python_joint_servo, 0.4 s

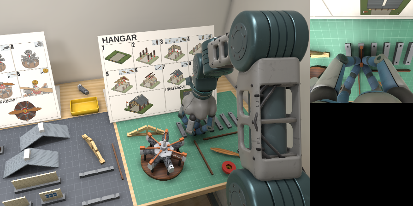R joints -1 0 34 106 1 40 125, 613 8 28, 0 -1 -100, -57 -82 1, 13, tips 0 -16 157, 16 0 158, 0 17 158, -16 0 158. Torso joints 574. Base. Camera 48 234 688, 72 -11 -68, -10 -99 5
arm.servo_j([-0.024, 0.005, 0.586, 1.854, 0.012, 0.702, 2.188])
arm.gripper.move(0.013)
arm.move_thumb(0.000, -0.016, 0.157)
arm.move_index(0.016, 0.000, 0.158)
arm.move_middle(0.000, 0.017, 0.158)
arm.move_ring(-0.016, 0.000, 0.158)
torso.move(0.574)
base.move(0.000, 0.000, 0.000)

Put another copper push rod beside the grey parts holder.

arm.servo_j([-0.023, 0.004, 0.506, 1.875, 0.002, 0.757, 2.168])
arm.gripper.move(0.023)
arm.move_thumb(0.000, -0.021, 0.157)
arm.move_index(0.020, 0.000, 0.158)
arm.move_middle(0.000, 0.022, 0.158)
arm.move_ring(-0.021, 0.000, 0.158)
